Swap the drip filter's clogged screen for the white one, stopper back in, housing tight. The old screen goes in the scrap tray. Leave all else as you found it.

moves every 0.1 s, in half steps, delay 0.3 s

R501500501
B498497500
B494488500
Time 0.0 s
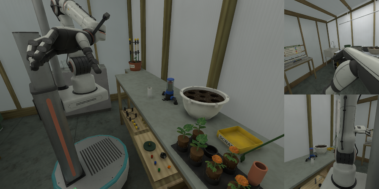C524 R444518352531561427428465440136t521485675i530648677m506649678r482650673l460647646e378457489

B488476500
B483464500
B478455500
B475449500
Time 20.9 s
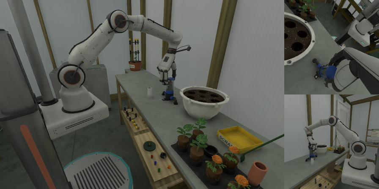C524 R551575483523594525433534434050t522531677i534602678m509603678r486557589l470556580e466482444

R508498500500386497500
R508498503501388499500r499501496l500501497
R507498504504388499500
R507498504504390499500
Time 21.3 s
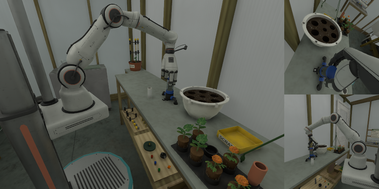C524 R551575483496594534506534406050t522531677i534602678m509602677r486558584l470558576e461477443

R504498507504394499500r500502498l500501499
R501498507504402499500
R500498506506408500500
R499498507506414500500r499502499
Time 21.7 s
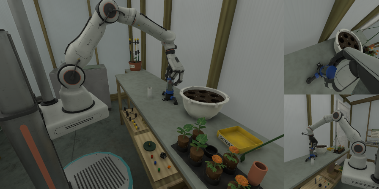C524 R552575483472594520574534442051t522530677i534602678m509602677r486558581l469558573e456472439

R499498507506418500500
R497498506504422501500
R497498506503424503500
R494498506503424503500
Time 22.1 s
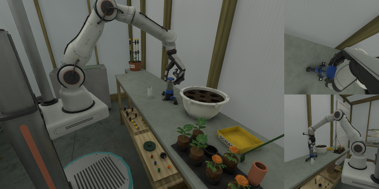C524 R552575483466594497594534502051t522530677i534602678m509603677r486561579l469559572e455470436

R494496506503424503500
R493496504503424503500
R493496504501422504500
R492496503501420504500
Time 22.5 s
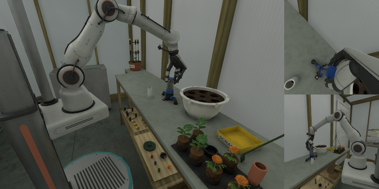C524 R552575483472594481581534548050t521530677i534602678m509602677r485561579l469559572e456470435

R492496503501418504500
R492496500500416503500
R492496500500412503500
R492496500499410501500
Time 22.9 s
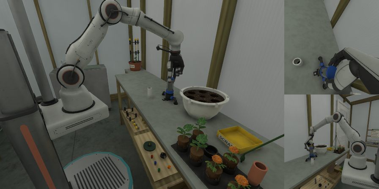C524 R551575483489594468533534588050t521530677i534602678m509602677r485561579l469559572e460473435

R490494499499410501500
R492494497499408501500
R493492496497406503500
R493492496497408503500
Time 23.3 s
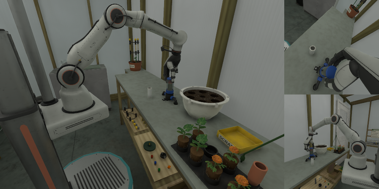C524 R551575484512594468472534590050t522530677i534601678m509602677r485561579l469559572e465478436

R494490494497422500500
R496490496497442500500
R496490499497468500500
R497490500
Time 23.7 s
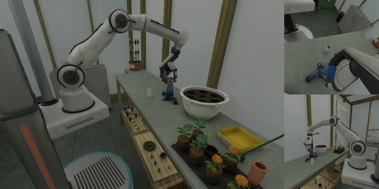C524 R551575483529594483421534551050t523530677i534602678m509602678r485561579l469559572e469483440

hold
hold
R497492500496504499500t499511498i499494499m500495499
R497494500497506497500t500501500i500499500m500499500
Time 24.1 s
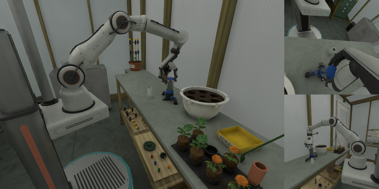C524 R551575483532594489412533534050t523531677i534602678m509602678r485561579l469559572e469484441

R499496501t500499500i500501500m500501500
R499498499499504499500t500499500i500502500m500502500
R500498500499508499500t500499500i500502500m500502500
R500500500499516499500t500498500i500503500m500503500
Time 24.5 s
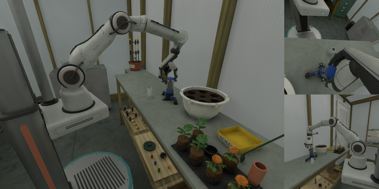C524 R551575483531594488413534536052t522529677i534602678m509603678r485561579l469559572e470484441

R500500500500536500500t500495500i500506500m500505500r500499502l500499502
R501498501500556500500t499495499i500504500r500497509l501497507
R503498503499574499500t499497500r500499507l501498505
R504498501499588499500t499500500r500499504l501498507
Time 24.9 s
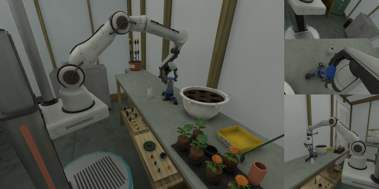C524 R551575484530594484417534544058t522527677i534605678m510606678r485561579l469559572e470484441

R506498500501594499500r501497505l501499506
R506496500501594499500r501497505
R506498500500590497500r500499506
R506498497500586497500r500500502l501500501
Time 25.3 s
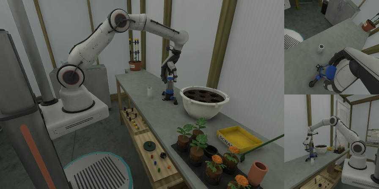C524 R551575484516594469455535582065t522523677i534609678m510609678r485559587l469556580e469482439

R504498496501584496500r500501502
R506498494501582496500r500501501
R506498494500582497500
R506498494499580499500
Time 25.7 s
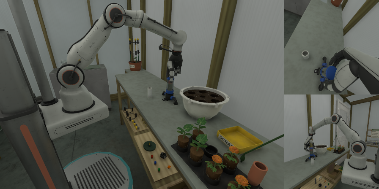C524 R551575484493594466516535592064t521524677i534609678m510609678r486556593l470556584e464477436

R503498494497580497500
R501498493497578497500
R501498493497578497500
R501498493497578497500
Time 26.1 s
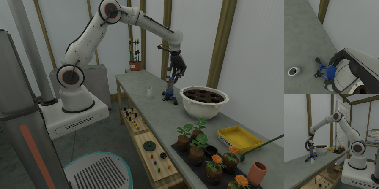C524 R552575483474594476567535566064t521524677i534609678m509609678r486557594l470556584e460473434

R500498492497580497500
R499498490499580499500
R497498492497582500500
R497498492496588499500
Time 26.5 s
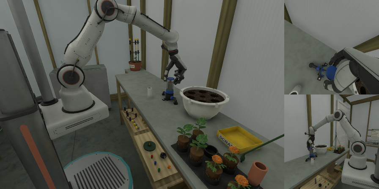C524 R552575483466594495592535517064t521524677i534609678m510609678r486557594l470556584e456470435

R497500492496594499500
R494498492497602500500
R493498493496610501500
R492500494496612501500
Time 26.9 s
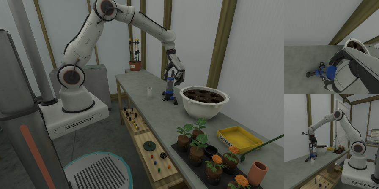C524 R552575483468594514587535466064t521524677i534609678m510609678r486557594l470556584e454470436

R490500496497614503500
R489500497499614501500
R490500499499616501500
R490500501497614503500
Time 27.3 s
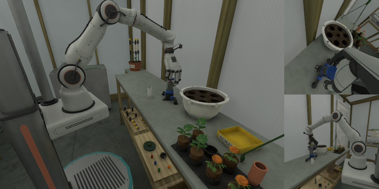C524 R552575483491594534526535410064t521524677i534609678m509609678r486557594l470556584e457473440

R490500501499614504500
R490500504500614503500
R493500504500610500500
R496500504500596500500
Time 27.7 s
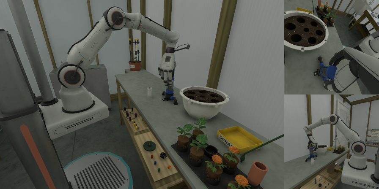C524 R551574483520594528448535422064t521524677i534609678m510609678r486557594l470556584e463479444

R497498503501574501500
R499498501501546501500
R499498499
hold
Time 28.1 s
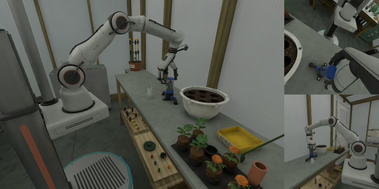C524 R551575483534594506408535480064t521524677i534609678m509609678r486557594l470556584e468484444

hold
Rt500501500i499499500m499499500
R499498499500498500500t500506500i499495500m499495500
R499498499500496500500
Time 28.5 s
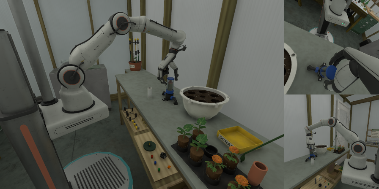C524 R551575483534594502406534493064t521524677i534609678m510609678r486557594l470556584e469485443

R499498499501494499500t500505500i500495500m500495500
R499498499501492499500t500505500i500495500m500495500
R499498496500482500500t500501500i500499500m500499500
R499500496500468500500t500508498i500496499m500497499r500500498l500500499
R500500494500448500500t500516497i499493499m500494498r500500496l500500496
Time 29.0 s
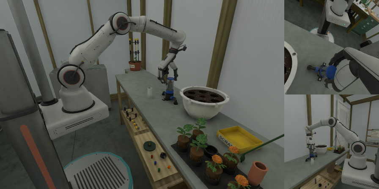C524 R551575483534594503406534491055t522529677i533605678m509605678r486557594l470556584e469484443

R501498493500428500500t500520495i499490498m500491497r500500496l501500496
R503498492500408500500t500519496r500500496l501501496
R506498492500394500500t500520496i499489498m500490497r500500496l501501496
R507498493500388497500r500500496
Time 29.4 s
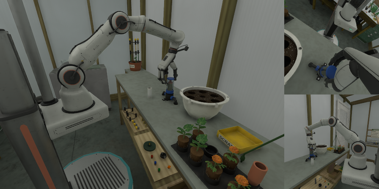C524 R551575483533594510410535474052t522530677i534604678m509604678r486557593l470556584e468484444

R507498496500388497500r500501496l500501497
R508498497501390499500r499501496l500501497
R507498499501390499500
R508498500501388499500t502520496r499501496l500501497
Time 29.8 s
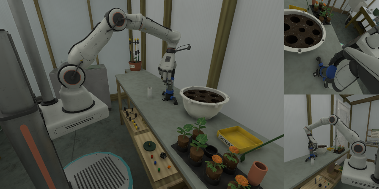C524 R551575483514594531458534416050t521531676i533603678m508603677r486557586l470557578e463479444

R507498501503388497500
R506498503504392499500
R504498504504394499500m500491498r500502499l500501499
R503498506504402499500
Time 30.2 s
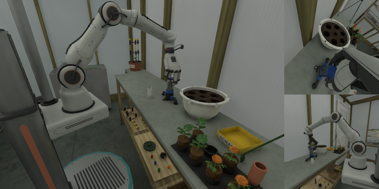C524 R552575483485594531536534413050t521531677i533602678m508603677r486558582l469558574e458474441

R501498507504410499500
R500498506504416501500t500521496r500502499
R499498507504418501500
R497498506504422501500
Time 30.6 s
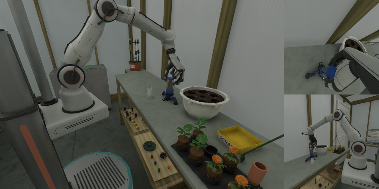C524 R552574483468594511587534465050t522530677i533602678m508602677r486559580l469559573e455470437

R496498504504424501500
R496498504504424504500
R496498504504426504500
R493498504503424503500
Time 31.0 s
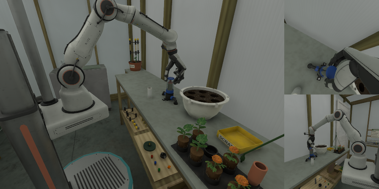C524 R552574483468594490591534523051t522530677i533602678m508602677r486561579l469560572e455470435

R493496504501422504500
R493496504501422504500
R492498503501418504500
R492496500501416504500
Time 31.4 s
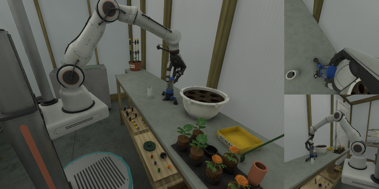C524 R552574483479594474563533570050t522530677i533602678m509602678r486561579l469560572e458471434

R492496500500414506500
R492496500499414504500
R490496499500412503500
R492494497500410503500
